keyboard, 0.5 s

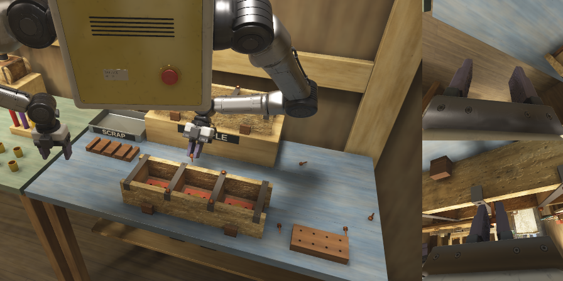R -45 744 910, -22 81 -55, 92 -1 -38, 13. L -487 698 843, 0 100 0, 100 0 0, 61. Base. Camera 888, 1 60 80, 100 -2 0

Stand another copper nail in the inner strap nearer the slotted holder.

R> a25 f2 s2 k7 q4 j3 x13
